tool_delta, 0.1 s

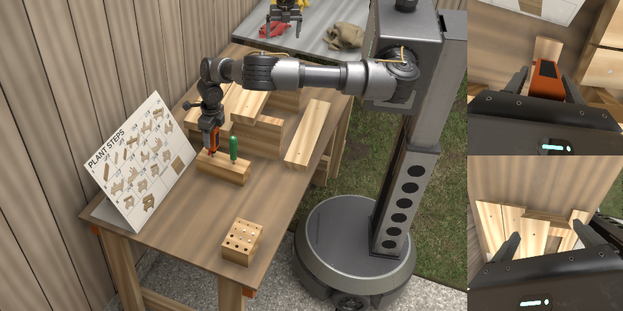R 195 1026 1735, 0 100 0, 100 0 5, 106. L -76 1175 1292, 0 100 0, 42 0 91, 66. Base. Camera 1338, 0 70 72, 100 0 0

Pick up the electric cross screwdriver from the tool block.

R500500500 L500500508500500500500 B500500500
